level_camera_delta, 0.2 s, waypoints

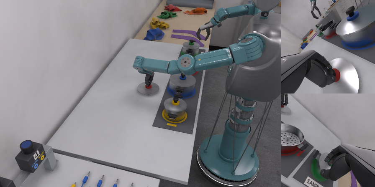R 471 773 1725, 0 100 0, -93 0 37, 26, tips 15 26 124, 21 67 125, 4 67 125. L 52 894 1311, 0 100 0, -43 0 -90, 21, tips 15 -27 124, 21 -63 125, 4 -63 125. Base. Camera 1796, 0 60 80, 100 0 0

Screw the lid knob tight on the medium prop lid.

R500500500500500500501t500500500i500500500m500499500 L500502499500497500501t500501500i500499500m500499500 B500500500
